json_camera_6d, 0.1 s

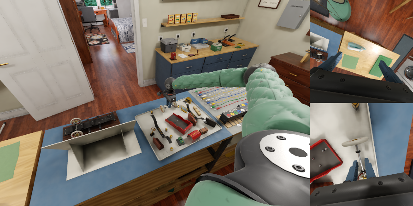R 111 19 1096, 0 75 66, -46 -59 66, 20. L -768 167 10, 0 75 66, -83 37 -42, 110. Base. Head -34 41. Camera 791, 0 -75 -66
{"right": {"position": [0.111, 0.019, 1.096], "rotation": [-0.887, 0.304, -0.348, -0.462, -0.589, 0.663], "gripper": 0.020}, "left": {"position": [-0.768, 0.167, 0.010], "rotation": [0.556, 0.551, -0.622, -0.831, 0.368, -0.417], "gripper": 0.110}, "base": [0.000, 0.000, 0.000], "head": [-0.589, 0.720]}

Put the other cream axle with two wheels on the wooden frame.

{"right": {"position": [0.111, 0.022, 1.098], "rotation": [-0.887, 0.304, -0.348, -0.462, -0.590, 0.662], "gripper": 0.020}, "left": {"position": [-0.768, 0.167, 0.010], "rotation": [0.556, 0.550, -0.623, -0.831, 0.369, -0.416], "gripper": 0.110}, "base": [0.000, 0.000, 0.000], "head": [-0.589, 0.721]}
